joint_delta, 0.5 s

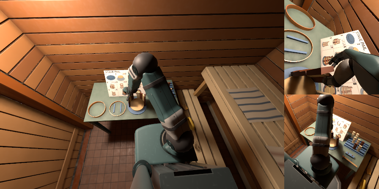R joints -30 48 113 -16 -21, 518 263 950, 10 -19 -98, 69 72 -7, 44, tips 15 17 124, 24 76 125, 6 76 125. Torso joints 807. Base. Head -4 58. Camera 9 169 1744, 53 -4 -85, -7 -100 0

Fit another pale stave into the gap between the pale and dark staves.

R502471511519498501t500500500i500501500m500500500 B500500500
